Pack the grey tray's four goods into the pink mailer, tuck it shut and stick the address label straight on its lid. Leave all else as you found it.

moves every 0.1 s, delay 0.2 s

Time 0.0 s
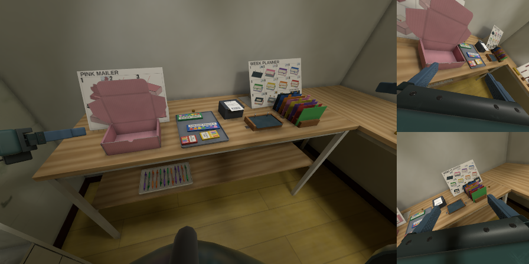C537 R617529327510526596599506488110e621586253 L416559326549538578586464463110e371523212 E496538

hold
R500498500 L500498500
R500493500e500492500 L500492500e500492500
R500485500e499485500 L500485500e500484500
R500478500e500478500 L500478500e500478500
R500473500e503473501 L500473500e501476499
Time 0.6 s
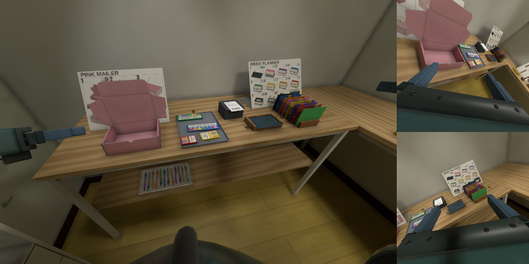C538 R617528327510526596599506488110e621586253 L416559326549538578586464463110e372524211 E496538

R500473500e504473501 L500473500e501476499
R500477500e501477501 L500477500e500478500
R500480500e499480500 L500480500e500479500
R500480500e499480500 L500480500e500480500
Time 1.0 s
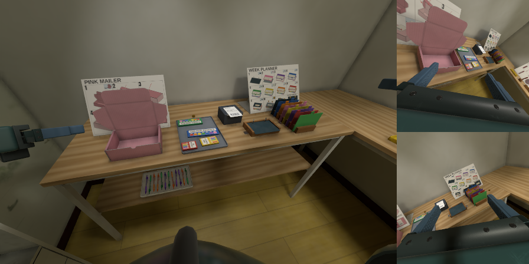C537 R617527327510526596599506488110e622585254 L416557326549538578586464464110e372523211 E496538

R500480500e499480499 L500480500e500480500
R500478500e500478500 L500478500e500479500
R500478500e500478500 L500478500e500478500
R500479500e500479500 L500479500e500479500
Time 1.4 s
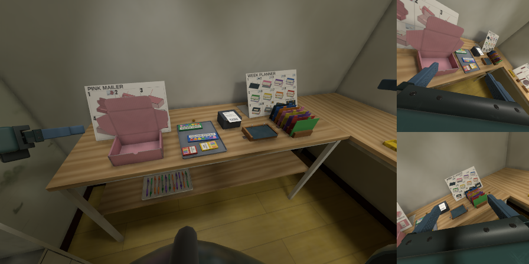C537 R617527327510526596599506488110e622585254 L416558326549538578586464463110e372524211 E496538

R500482500e498482499 L500482500e499480501
R500488500e495489498 L500489500e499485501
R500496500 L500496500
hold
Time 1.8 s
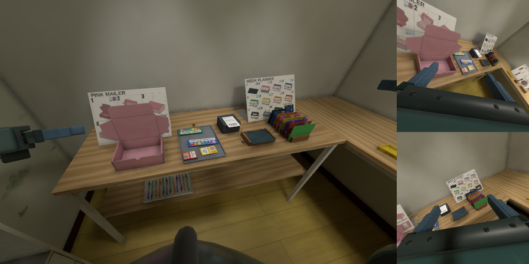C537 R617528327510526596599506488110e622586254 L416558326549538578586464463110e372524211 E496538

hold
hold
hold
R496504500499499500496
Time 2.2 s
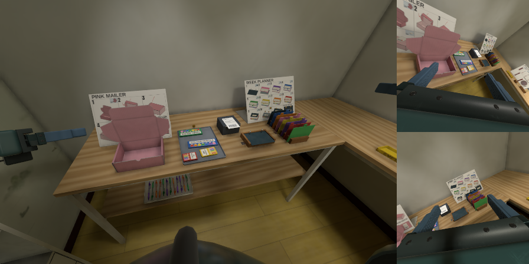C537 R617529327510526596599506488110e620586253 L416560326549538578586464463110e371523212 E496538

R491510501497498500493
R483518502494497499500
R476526503491496499496
R470533503488494499500
R466538504487493499496
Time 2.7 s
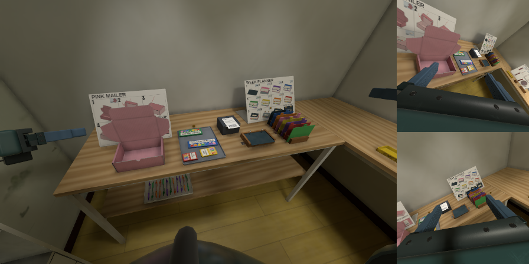C537 R613533327508530595599505490103e620587253 L416560326549538578586464463110e371523211 E496538

R464540504487493498500
R464540503486493498496
R464539502486493498500
R464540503486493499497
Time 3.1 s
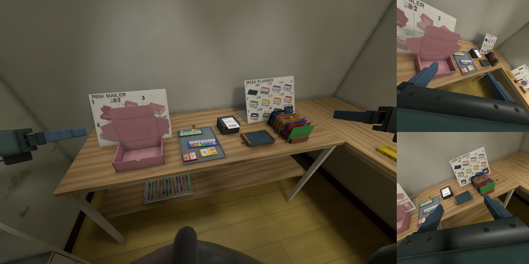C537 R600548329501546589600502498095e619589250 L416560326549538578586464463110e371523211 E496538

R464540504486493499500
R464539503486493499496
R464539501486493499500
R464539501487493499496
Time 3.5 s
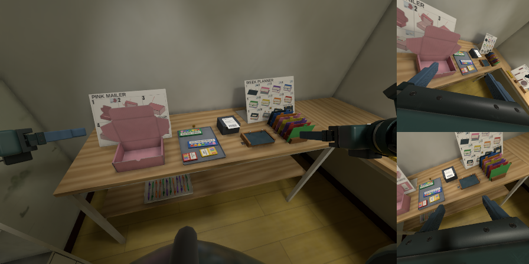C537 R585565330494563578600500508088e621586250 L416560326549538578586464463110e371523212 E496538

R465538502487492499500e499496520
R465537502487493499500e493502525
R468534502488494499500e488507525
R473529501490494499500e486510521
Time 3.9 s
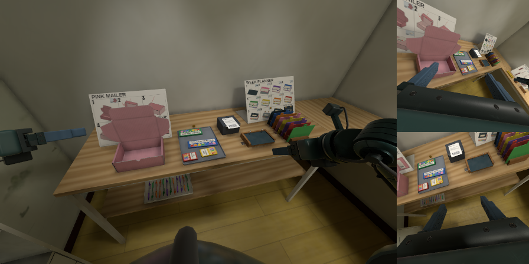C537 R570581330488577563598500518080e623582255 L416559326549538578586464464110e371523212 E496538

R480521501492495500500e488509515
R487513501495497500500
R494506500
hold
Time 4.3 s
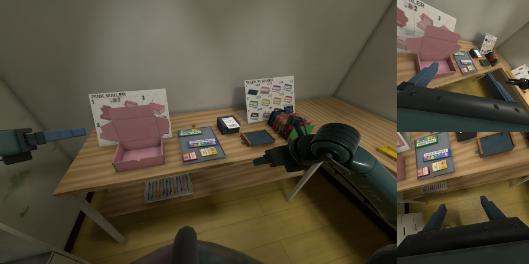C538 R558593330485585550597502525080e618585264 L416559326549538578586464464110e371523211 E496538

R500500500
hold
hold
B507498506
B519494515
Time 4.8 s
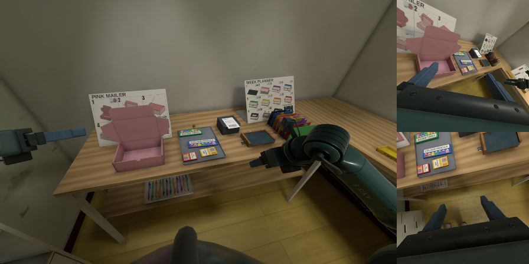C537 R557595331485586548596502526080e617586265 L416559326549538578586464463110e371523211 E496538

B533489527
B544486536
B553483544
B558482548
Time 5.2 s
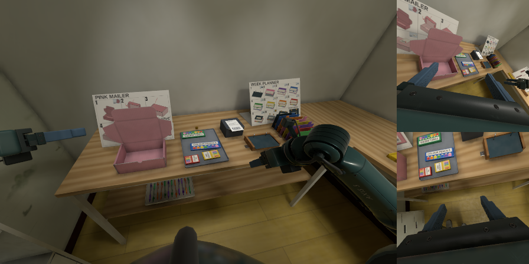C537 R557595331485586549596502526080e617586266 L416559326549538578586464463110e372523212 E496538

B562481550
B560482548
B555483545
B547486540
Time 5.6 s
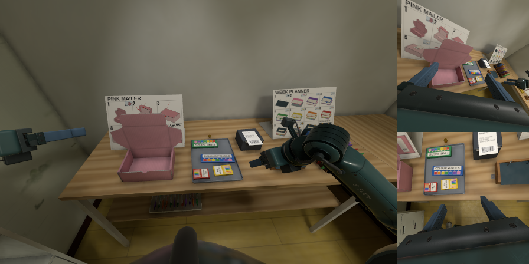C537 R557595331485586548596502526080e617586265 L416559326549538578586464463110e371523211 E496538

B538489532
B525492520
B511496509
hold
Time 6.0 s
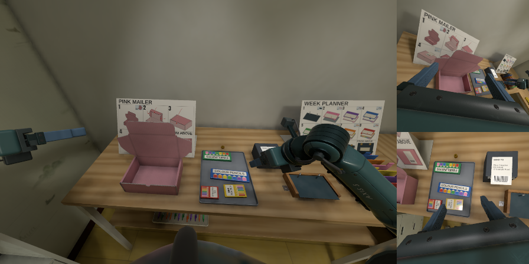C538 R557595330485586548596502526080e617586265 L416560326549538578586464464110e371523211 E496538

hold
hold
hold
hold
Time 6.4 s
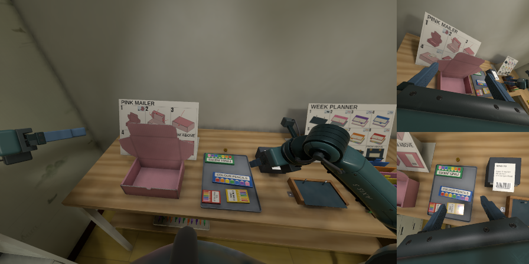C537 R557595331485586548596502526080e617586266 L416559326549538578586464463110e371523212 E496538

hold
R495503500501501500500
R489508500502502500500
R479514500503503500500
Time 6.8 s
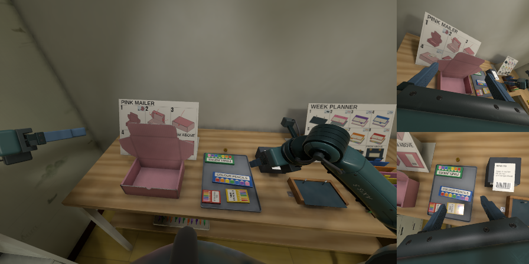C537 R557595331485586548596502526080e617586265 L416559326549538578586464463110e371523212 E496538

R472518501504503500500
R468521501505504500500
R468521500505504500500
R476516500504503500500
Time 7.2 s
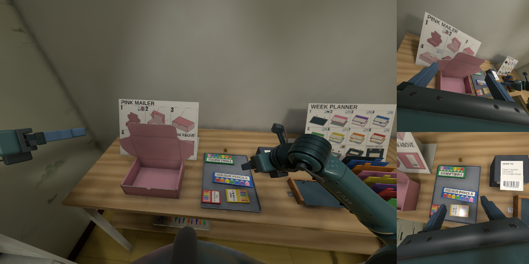C537 R549600331487584552597501523080e612591267 L416559326549538578586464463110e371523212 E496538

R484511500502502500500e490506504
R493505500501501500500e498500503
hold
hold
